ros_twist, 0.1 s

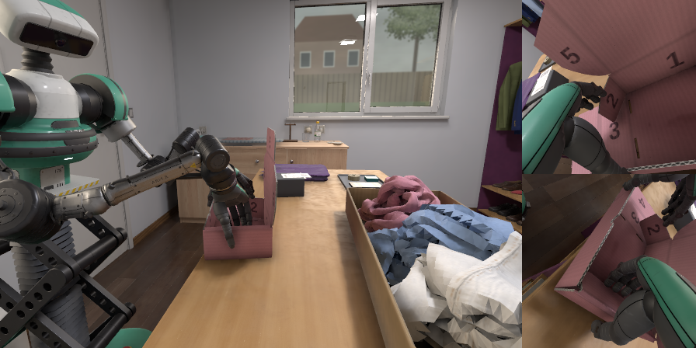R 562 -86 847, 23 -14 -96, -13 98 -17, 52, tips 15 13 124, 21 80 126, 4 80 125, -13 81 122, -27 83 109. L 509 130 870, 8 3 -100, -90 -43 -9, 96, tips 15 18 120, 21 -113 120, 3 -112 122, -13 -107 121, -28 -104 102. Base. Camera 709 -684 1131, -13 97 -21, 99 13 -1

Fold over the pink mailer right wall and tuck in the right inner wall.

right_twist: {linear: {x: 0.005, y: -0.022, z: -0.024}, angular: {x: 0.21, y: -0.03, z: 0.00}}
right_gripper: {position: 0.051}
right_thumb: {thumb_x: 0.000, thumb_y: 0.000, thumb_z: 0.000}
right_index: {index_x: 0.000, index_y: 0.000, index_z: 0.000}
right_middle: {middle_x: 0.000, middle_y: 0.000, middle_z: 0.000}
right_ring: {ring_x: 0.000, ring_y: 0.000, ring_z: 0.000}
right_little: {little_x: 0.000, little_y: 0.000, little_z: 0.000}
left_twist: {linear: {x: -0.001, y: 0.000, z: -0.011}, angular: {x: -0.05, y: 0.06, z: 0.00}}
left_gripper: {position: 0.096}
left_thumb: {thumb_x: 0.000, thumb_y: 0.000, thumb_z: 0.000}
left_index: {index_x: 0.000, index_y: 0.000, index_z: 0.000}
left_middle: {middle_x: 0.000, middle_y: 0.000, middle_z: 0.000}
left_ring: {ring_x: 0.000, ring_y: 0.000, ring_z: 0.000}
left_little: {little_x: 0.000, little_y: 0.000, little_z: 0.000}
cmd_vel: {linear: {x: 0.000, y: 0.000}, angular: {z: 0.00}}
